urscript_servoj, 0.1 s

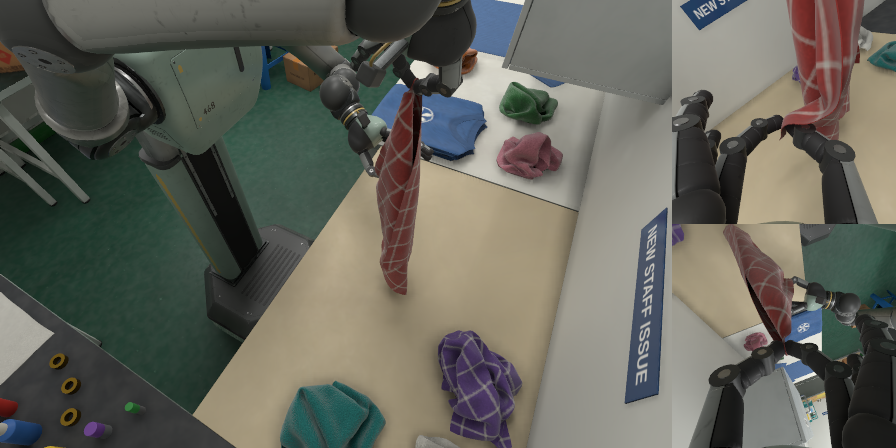R joints 139 14 -146 57 59 96 92, 566 -61 1325, -17 41 -90, -95 17 25, 0, tips 0 -7 143, 23 78 145, 0 7 145, -23 77 145. L joints 14 38 -34 143 -16 -63 117, 516 62 1019, 84 -39 -37, -53 -74 -42, 0, tips 0 9 146, 23 -78 145, 0 -7 148, -23 -77 145. Torso joints 707. Base. Camera 689 -464 1592, -32 49 -81, 87 49 -4
servoj([2.4307, 0.2375, -2.5485, 0.9933, 1.0297, 1.6670, 1.6055]) # right
rq_move(255) # right
set_thumb([0.000, -0.007, 0.143]) # right
set_index([0.023, 0.078, 0.145]) # right
set_middle([0.000, 0.007, 0.145]) # right
set_ring([-0.023, 0.077, 0.145]) # right
servoj([0.2405, 0.6688, -0.5990, 2.4942, -0.2832, -1.1056, 2.0438]) # left
rq_move(255) # left
set_thumb([0.000, 0.009, 0.146]) # left
set_index([0.023, -0.078, 0.145]) # left
set_middle([0.000, -0.007, 0.148]) # left
set_ring([-0.023, -0.077, 0.145]) # left
set_torso([0.707])
set_base([0.000, 0.000, 0.0000])

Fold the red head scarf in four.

set_thumb([0.000, 0.011, 0.133]) # right
set_middle([0.000, -0.022, 0.126]) # right
set_thumb([0.000, -0.018, 0.131]) # left
set_middle([0.000, 0.031, 0.122]) # left
set_ring([-0.023, -0.078, 0.145]) # left
set_base([0.000, 0.000, 0.0001])
